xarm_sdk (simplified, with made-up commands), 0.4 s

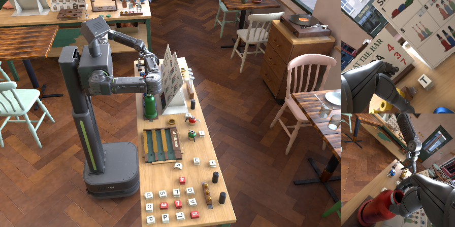R 358 149 213, -2 1 -100, 1 100 1, 25, tips 12 19 104, 20 57 105, 6 57 105, -8 35 47, -19 35 42. L 410 447 105, 0 0 -100, -100 1 0, 81, tips 13 10 103, 18 -89 104, 3 -90 105, -11 -90 102, -24 -88 86. Base. Camera 323 -1529 1312, 9 74 -66, 99 -12 -1
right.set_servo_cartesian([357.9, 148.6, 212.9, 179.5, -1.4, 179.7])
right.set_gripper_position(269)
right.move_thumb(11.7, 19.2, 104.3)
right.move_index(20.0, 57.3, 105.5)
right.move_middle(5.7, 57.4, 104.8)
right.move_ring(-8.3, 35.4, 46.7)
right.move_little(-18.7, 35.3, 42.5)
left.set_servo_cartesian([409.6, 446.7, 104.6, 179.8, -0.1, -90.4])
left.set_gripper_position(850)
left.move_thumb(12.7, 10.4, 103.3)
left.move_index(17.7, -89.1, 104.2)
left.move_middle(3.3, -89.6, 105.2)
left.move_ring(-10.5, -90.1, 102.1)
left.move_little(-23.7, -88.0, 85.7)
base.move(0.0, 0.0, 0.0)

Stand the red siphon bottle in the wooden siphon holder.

right.set_servo_cartesian([357.5, 148.3, 208.4, 179.5, -1.5, 179.7])
right.set_gripper_position(111)
right.move_thumb(13.5, 41.3, 97.4)
right.move_index(17.9, 44.2, 101.5)
right.move_middle(4.9, 47.5, 100.9)
right.move_ring(-8.4, 35.1, 46.9)
right.move_little(-18.4, 35.3, 42.4)
left.set_servo_cartesian([409.5, 446.7, 104.6, 179.8, 0.0, -90.4])
left.move_thumb(12.7, 10.3, 103.3)
left.move_index(17.7, -89.0, 104.3)
left.move_middle(3.3, -89.5, 105.2)
left.move_little(-23.7, -87.9, 85.7)
base.move(0.1, 0.0, 0.0)
